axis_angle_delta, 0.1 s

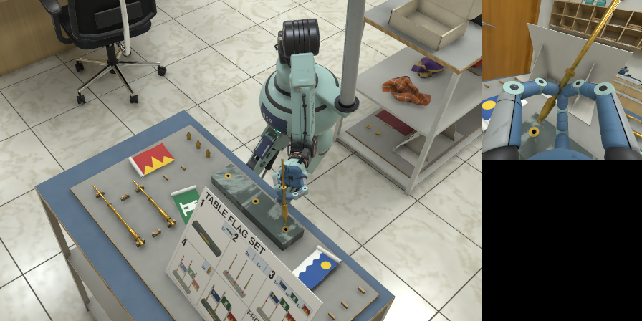R 426 426 1014, 86 49 11, 51 -84 -21, 4, tips 0 -14 132, 7 4 133, -6 5 133. Base. Camera 1117 1021 2137, -45 -51 -73, -76 65 2

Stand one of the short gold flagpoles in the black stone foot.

position: 0.0 0.0 -0.3; rotation: 0.76 0.65 -0.01 0.5; gripper: 0.0; thumb: 0.0 1.0 -0.6; index: -1.3 -0.7 -1.2; middle: 1.3 -0.9 -1.2
base: 0.0 0.0 0.0
